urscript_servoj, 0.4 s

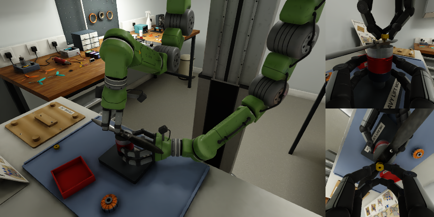R joints -8 -15 52 82 109 148 85, 480 -186 162, 12 -16 -98, 78 62 0, 13, tips 18 -14 147, 18 15 146, -18 5 143, -18 -6 143. L joints -27 -5 4 70 132 -44 -25, 466 -147 86, 51 -86 0, -86 -51 0, 49, tips 19 32 146, 18 -33 146, -18 -34 146, -18 33 146. Torso joints 834. Base. Camera 784 212 549, -69 -46 -56, -56 83 0
servoj([-0.1404, -0.2610, 0.9040, 1.4282, 1.9071, 2.5779, 1.4837]) # right
rq_move(228) # right
set_thumb([0.018, -0.014, 0.147]) # right
set_index([0.018, 0.015, 0.146]) # right
set_middle([-0.018, 0.005, 0.143]) # right
set_ring([-0.018, -0.006, 0.143]) # right
servoj([-0.4666, -0.0942, 0.0663, 1.2195, 2.3023, -0.7764, -0.4397]) # left
rq_move(156) # left
set_thumb([0.019, 0.032, 0.146]) # left
set_index([0.018, -0.033, 0.146]) # left
set_middle([-0.018, -0.034, 0.146]) # left
set_ring([-0.018, 0.033, 0.146]) # left
set_torso([0.834])
set_base([0.000, 0.000, 0.0000])

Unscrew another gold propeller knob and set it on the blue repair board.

servoj([-0.0733, -0.3367, 0.9511, 1.4579, 2.2191, 2.3889, 0.7491]) # right
rq_move(255) # right
set_thumb([0.018, 0.004, 0.139]) # right
set_index([0.018, -0.009, 0.136]) # right
set_middle([-0.018, -0.007, 0.136]) # right
set_ring([-0.018, 0.006, 0.136]) # right
servoj([-0.4657, -0.0945, 0.0658, 1.2195, 2.3036, -0.7789, -0.4403]) # left
rq_move(185) # left
set_thumb([0.019, -0.001, 0.133]) # left
set_index([0.019, 0.014, 0.126]) # left
set_middle([-0.017, 0.014, 0.124]) # left
set_ring([-0.017, -0.013, 0.126]) # left
set_base([0.000, 0.000, 0.0002])
